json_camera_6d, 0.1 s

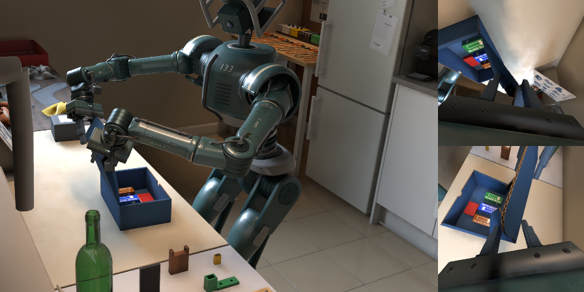R -392 -15 1641, 22 95 -23, -54 -8 -84, 43. L -323 45 1510, -37 48 80, -90 -39 -18, 45. Base. Camera 1602, 6 -92 -38
{"right": {"position": [-0.392, -0.015, 1.641], "rotation": [0.811, -0.312, -0.496, -0.542, -0.079, -0.837], "gripper": 0.043}, "left": {"position": [-0.323, 0.045, 1.510], "rotation": [-0.219, 0.788, -0.576, -0.904, -0.385, -0.183], "gripper": 0.045}, "base": [0.000, 0.000, 0.000]}

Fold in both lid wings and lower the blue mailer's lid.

{"right": {"position": [-0.370, -0.021, 1.655], "rotation": [0.810, -0.311, -0.497, -0.546, -0.091, -0.833], "gripper": 0.047}, "left": {"position": [-0.296, 0.042, 1.515], "rotation": [-0.259, 0.778, -0.572, -0.901, -0.408, -0.147], "gripper": 0.047}, "base": [0.000, 0.000, 0.000]}
